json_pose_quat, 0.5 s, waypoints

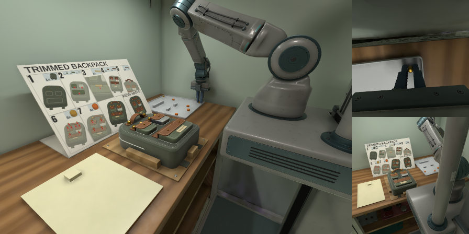R 452 -315 19, 0 -7 -100, -100 -2 0, 11. Base. Camera 94 587 324, 46 -79 -40, -86 -52 3
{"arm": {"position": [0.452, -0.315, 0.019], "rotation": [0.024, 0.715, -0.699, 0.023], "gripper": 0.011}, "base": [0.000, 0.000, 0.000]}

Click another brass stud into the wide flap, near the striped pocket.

{"arm": {"position": [0.442, -0.266, 0.066], "rotation": [0.021, 0.768, -0.639, 0.028], "gripper": 0.000}}
